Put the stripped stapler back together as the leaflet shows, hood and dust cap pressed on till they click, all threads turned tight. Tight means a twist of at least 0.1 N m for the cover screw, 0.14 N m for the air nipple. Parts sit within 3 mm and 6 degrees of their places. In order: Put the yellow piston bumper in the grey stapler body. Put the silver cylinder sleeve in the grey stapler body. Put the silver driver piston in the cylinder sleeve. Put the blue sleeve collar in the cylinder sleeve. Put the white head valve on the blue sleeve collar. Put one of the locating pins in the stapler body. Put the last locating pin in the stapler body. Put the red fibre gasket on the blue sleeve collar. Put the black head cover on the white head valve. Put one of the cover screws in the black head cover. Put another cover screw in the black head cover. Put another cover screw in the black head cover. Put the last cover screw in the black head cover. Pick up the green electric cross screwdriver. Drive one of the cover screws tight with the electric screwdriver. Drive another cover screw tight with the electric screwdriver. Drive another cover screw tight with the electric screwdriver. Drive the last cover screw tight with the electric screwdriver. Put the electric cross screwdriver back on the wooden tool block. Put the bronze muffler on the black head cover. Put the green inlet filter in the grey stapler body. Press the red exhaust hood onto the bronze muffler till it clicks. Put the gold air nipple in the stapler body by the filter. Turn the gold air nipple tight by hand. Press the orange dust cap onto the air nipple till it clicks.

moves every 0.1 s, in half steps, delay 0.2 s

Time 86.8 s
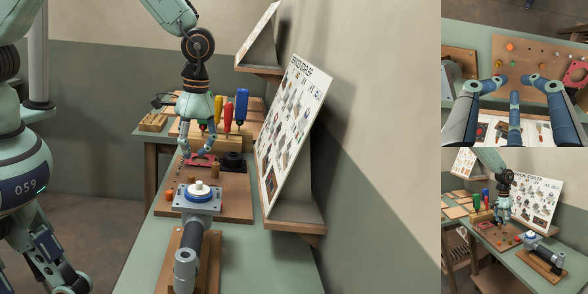C522 R495578444500600500545501589031t500476647i520511646m480512646e428459445

R504516564500538500500t500483500i515509500m484509500
R504516564500538500500t500493500i507504500m493504500
R504516564501538499500t500485500i514508500m486508500
R505518565501538499500t500493500i507504500m493504500
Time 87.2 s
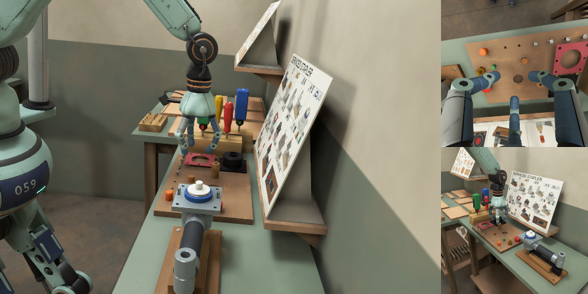C522 R496581459500600499568501573059t500462647i532519647m468519647e430461451

R505520565500538500500t500483500i516509500m484509500
R504520564500538500500t500493500i507504500m493504500
R504522561501536499500t500485500i514508500m486508500
R505524562501536499500
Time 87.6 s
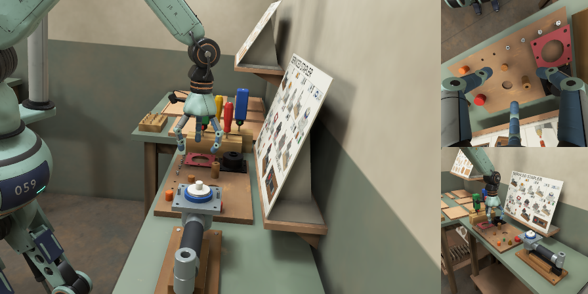C522 R497585473500600499587500550089t500447647i545526647m455526647e434465457

R504528561500538500500
R505532559500538500500i503502499
R504536555501536499500
R504540547501536499500
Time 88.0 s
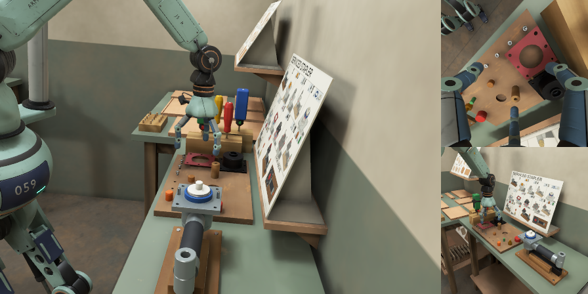C522 R498590487500600499597500523118t500433647i558533647m442534647e437469465

R503542531501530499500
R500532517501520499500
R500516506500510500500
hold
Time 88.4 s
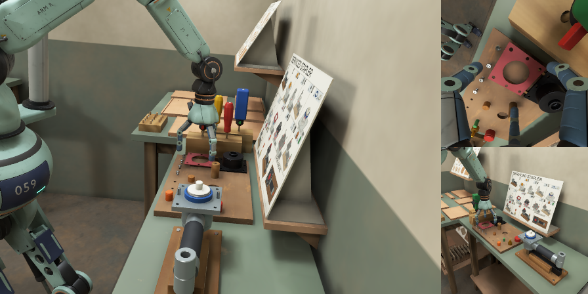C522 R499599497500600500600500497120t500432647i559534646m441534647e441476471

hold
hold
hold
R500504500
R503512500
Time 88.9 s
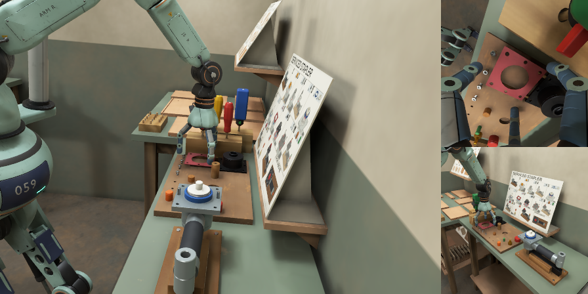C522 R499601498500600500600500493119t500432647i558534647m441534647e442477472

R503518500
R500520500
R500518500i501499500
R500514500
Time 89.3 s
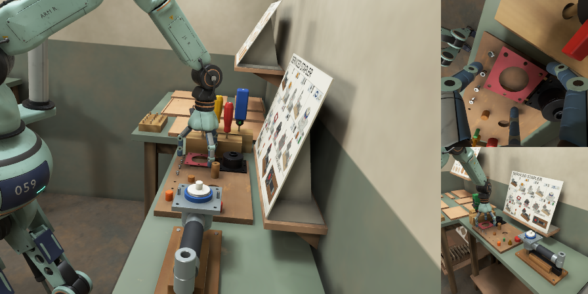C522 R500604498500600500600500493119t500432647i558534647m441534647e443479472

R500510500i501500500
hold
hold
Rt500505500i496498500m503498500
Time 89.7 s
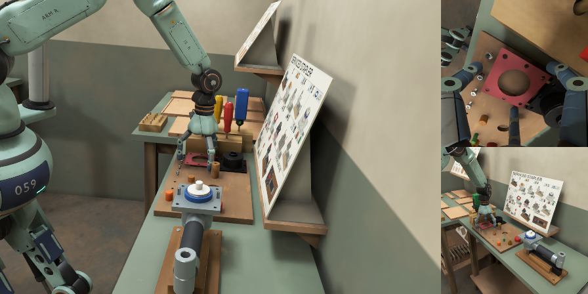C522 R500607498500600500600500493119t500432647i559534647m441534647e444481472

hold
R500502500i496498500m503498500
Ri496498500m504498500
R500500500t500501500i496497500
Rt500502500i495497500m504498500
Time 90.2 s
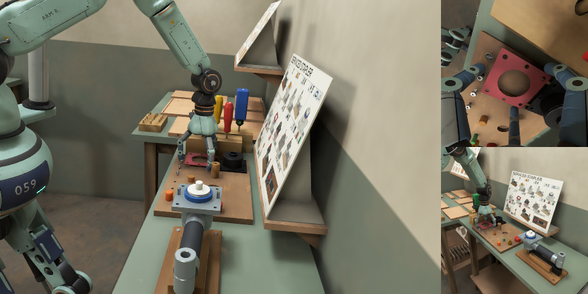C522 R499607498500600500600500493111t500437647i555532647m444532647e445481472

Rt500503500i495497500m504498500
Rt500503500i500501500m499500500
Rt500503500i500501500m499501500
Rt500503500
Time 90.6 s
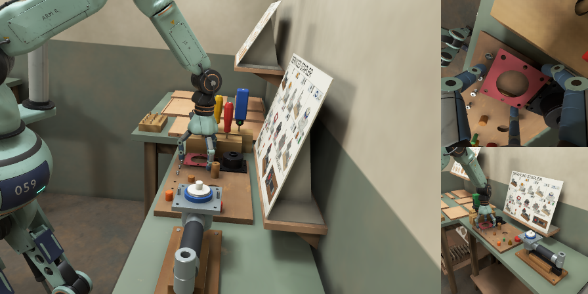C522 R499607498500600500600500493105t500439647i552529646m447530647e445481472

Rt500503500
Rt500503500
Rt500499500i497498500m503499500
Rt500502500i492495501m508496501
Rt500506500i487493501m512493501
Rt500507500i487493500m513493501
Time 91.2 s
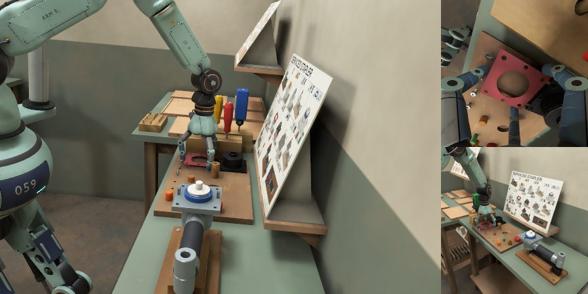C522 R499607498500600500600500493103t500443647i552530646m446531647e445481472

Rt500509499i490495499m511494499
Rt500508499m510495499
Rt500508499i492496499m511495499
Rt500510499i487493498m511494498
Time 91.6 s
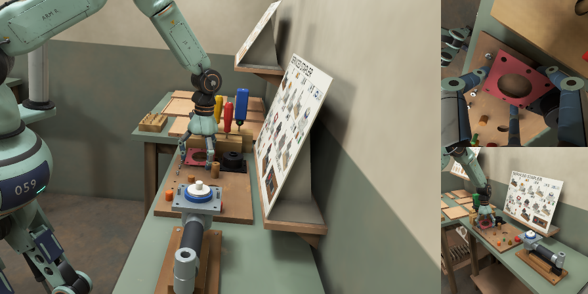C522 R499607498500600500600500493088t500448647i544524647m453526647e445481472

hold
Rt500504500i491496499m506497499
Rt500496501i498500500m500501501
Rt500492501i502502500m496503501
